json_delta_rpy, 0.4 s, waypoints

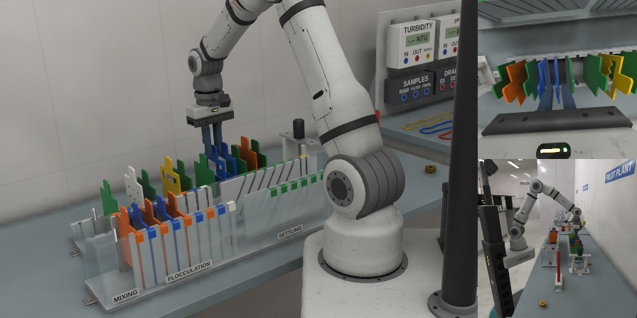R 402 -382 961, 0 -1 -100, 76 65 0, 17. Base. Camera 138 931 1422, 14 -93 -35, -99 -13 -7

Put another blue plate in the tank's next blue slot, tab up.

{"arm": {"position": {"x": -0.5, "y": 0.2, "z": -0.5}, "grip": 0.00}}
